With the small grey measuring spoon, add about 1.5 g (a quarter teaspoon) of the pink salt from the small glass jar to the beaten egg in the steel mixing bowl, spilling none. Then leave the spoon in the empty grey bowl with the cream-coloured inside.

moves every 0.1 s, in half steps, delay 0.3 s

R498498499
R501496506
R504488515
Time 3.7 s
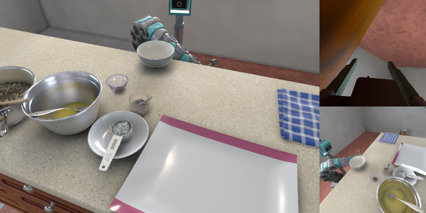C544 R581670442580554475504536593080e486613503

R506484522
R506482522
R505486514
R501492506
hold
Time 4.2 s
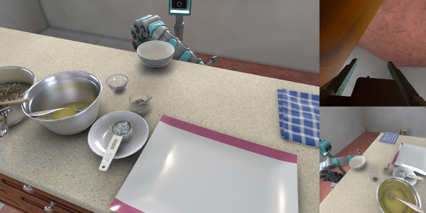C544 R582667446580555475504536593080e488612508

hold
hold
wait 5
R498496499
R498488499e498490499
R497476500e498476499
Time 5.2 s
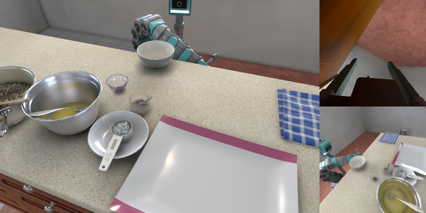C544 R583667447580555475504536593080e488611509

R497462500e500464500
R498450499e504458505
R498450499e505458504
R498458499e502460501
R500460500e498460499
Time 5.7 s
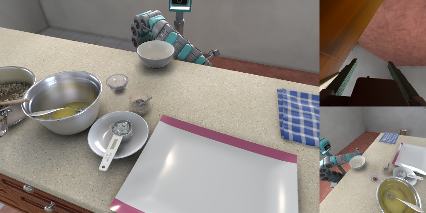C544 R582658447580555475504536593080e488604509

R499460502e498460499
R497462500e498460499
R498460499e500460500
R498464499e500462497
R498476499e498468493
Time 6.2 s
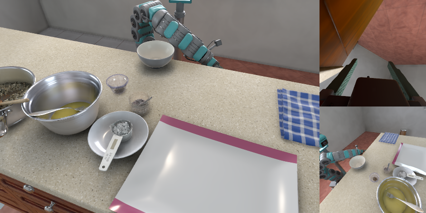C544 R582647447580555475504536593080e488593509

hold
hold
hold
hold
hold
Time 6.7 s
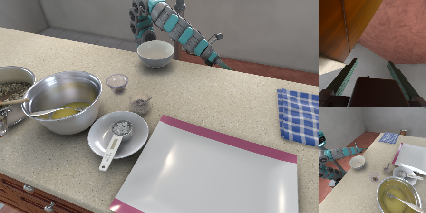C544 R582642447580555476504536593080e488587508

R493484500498500503500
R488466499494498508500
R480444497491496513500
R472426491488494516500
R462416487483490523500
R453414480479488529500
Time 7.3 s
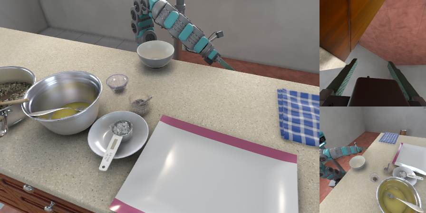C544 R581637447578557474502539592080e491584514

R441428469477484535500
R434446459474480538500
R429460448473478540500
R428470447470478540460
R426480445470478540460
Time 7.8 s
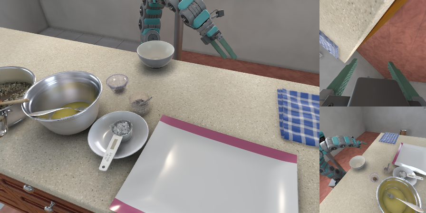C544 R568616442563571470479553582080e497576515

R426484445472476541460
R426484443471476543500
R426490443471478543460
R428490439474478543460
R428490439477476545466
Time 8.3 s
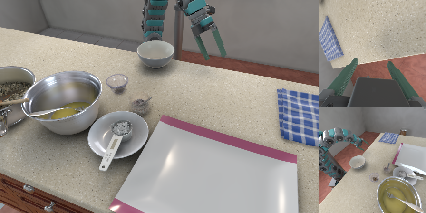C544 R549610427541582460442557558069e499572508

R430490441478476546500
R431488442480476547500
R436488443484478548500
R440490440486480549500
R441492442490480550500
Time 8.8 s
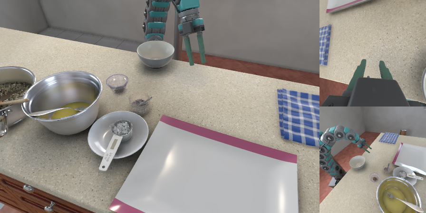C544 R529607411516583447412536530025e501571500

R443490446492480551500
R448488446495482551500
R450490446498484550500
R453492446499486549500
R454488448499486549500
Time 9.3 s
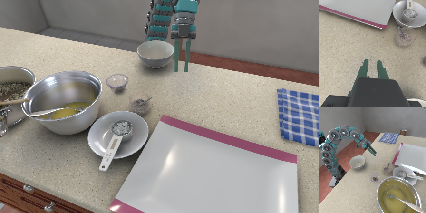C544 R514604395489579440401492508022e508573490

R455486450500486550500
R460488450500486547500
R467488461499490539500
R476490475498492526500
R486494489498496513500
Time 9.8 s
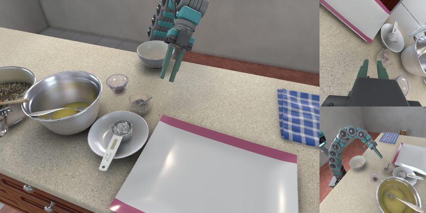C544 R502601380463568437415448494022e516578478

hold
hold
R499498502500500500500
hold
R497500500
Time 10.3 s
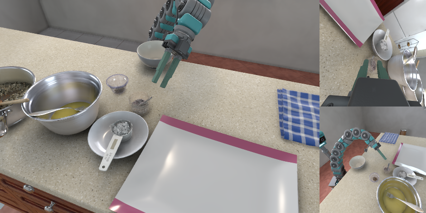C544 R497600375455561435425434491022e518580477

R492504494
R487512488
R480520480
R477522478
R478520479
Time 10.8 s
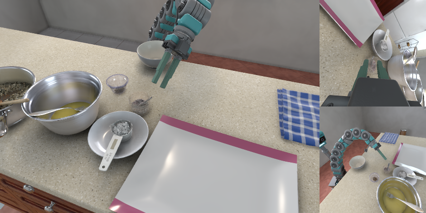C544 R497601374455561435425434491022e517580475

R483516483
R486512485
R489510487
R492506494
R496502499
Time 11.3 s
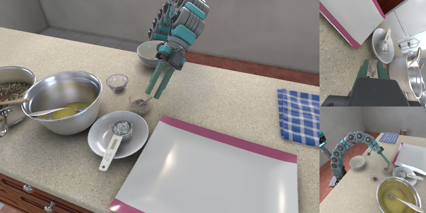C544 R492606369455561435425434491022e515581472

hold
R499500502500500500478
hold
hold
hold
hold
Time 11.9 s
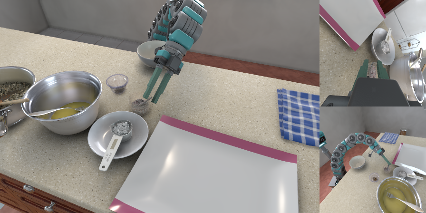C544 R491608366455561435425434491022e515582470

hold
hold
hold
hold
hold
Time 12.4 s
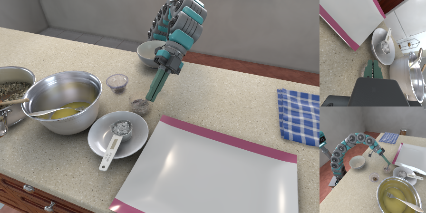C544 R491608367455561435425434491002e515582470

hold
hold
R498494503496500495500
R495488504493502490500
R492482504491504486500
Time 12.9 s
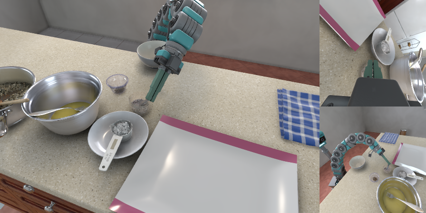C544 R491608367455561435425434491002e515582470

R492480504490506480500
R491478506487506478500
R489476504487504478500
R492474504489504482500
R495476504491504486500
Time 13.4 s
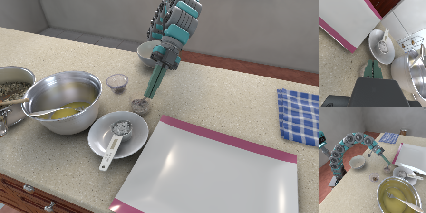C544 R489604367461561431416446499002e510579473

R499476502494502491500
R502476501496502495500
R506478499
R504480501
R500490500
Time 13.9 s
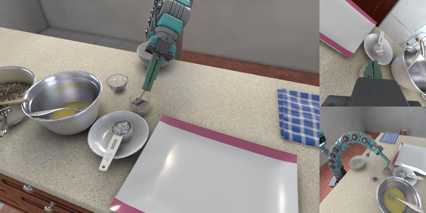C544 R489598367467561428410457505002e507577475

hold
hold
hold
R498498503
hold
